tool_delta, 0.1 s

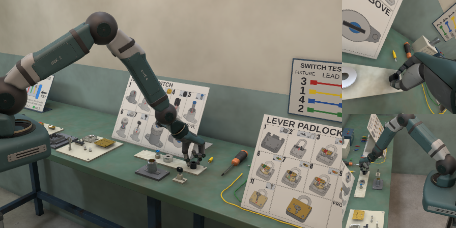R 79 617 1271, 0 100 -2, 93 1 36, 11, tips 15 29 125, 15 65 126, 6 44 74. Camera 650, 0 32 95, 100 1 0

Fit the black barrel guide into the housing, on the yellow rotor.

R500500500500500500489t501506498i501493498m500500499
